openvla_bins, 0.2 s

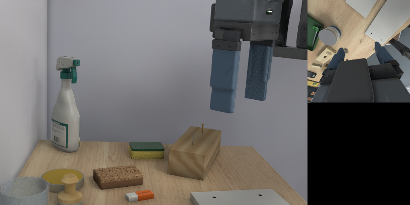R 112 -9 532, -6 97 22, 58 -15 80, 94. Camera 410, 6 -97 -22

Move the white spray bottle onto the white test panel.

129 111 124 128 128 128 255
